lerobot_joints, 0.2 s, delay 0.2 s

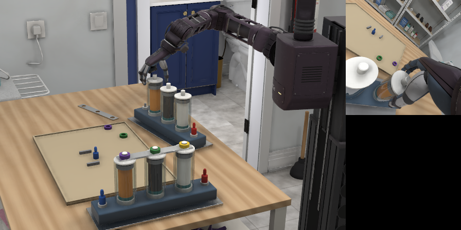R joints 110 65 -105 117 71 -65 52, 501 -223 172, 0 0 -100, 99 10 0, 67, tips 13 0 105, 20 79 106, 5 80 106, -9 36 48, -19 36 44. Torso joints 668. Base. Camera 755 1713 847, -15 -91 -38, -99 16 1
{"j1.pos": 110.4, "j2.pos": 64.7, "j3.pos": -104.5, "j4.pos": 117.0, "j5.pos": 71.2, "j6.pos": -64.9, "j7.pos": 51.8, "grip.pos": 83, "thumb_x.pos": 13.1, "thumb_y.pos": -0.5, "thumb_z.pos": 104.8, "index_x.pos": 20.3, "index_y.pos": 79.2, "index_z.pos": 105.6, "middle_x.pos": 5.2, "middle_y.pos": 79.6, "middle_z.pos": 105.7, "ring_x.pos": -8.7, "ring_y.pos": 35.9, "ring_z.pos": 47.5, "little_x.pos": -18.6, "little_y.pos": 35.5, "little_z.pos": 43.5, "t1.pos": 668.4, "forward.pos": 0.0, "left.pos": 0.0, "turn_left.pos": 0.0}

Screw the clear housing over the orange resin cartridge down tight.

{"j1.pos": 110.5, "j2.pos": 65.7, "j3.pos": -104.1, "j4.pos": 116.7, "j5.pos": 73.6, "j6.pos": -63.4, "j7.pos": 46.6, "grip.pos": 88, "thumb_x.pos": 13.2, "thumb_y.pos": -2.9, "thumb_z.pos": 104.7, "index_x.pos": 20.2, "index_y.pos": 81.2, "index_z.pos": 105.4, "middle_x.pos": 5.1, "middle_y.pos": 81.9, "middle_z.pos": 105.5, "ring_x.pos": -8.6, "ring_y.pos": 33.9, "ring_z.pos": 54.9, "little_x.pos": -17.3, "little_y.pos": 32.7, "little_z.pos": 49.3, "t1.pos": 668.4, "forward.pos": 0.1, "left.pos": 0.0, "turn_left.pos": 0.0}
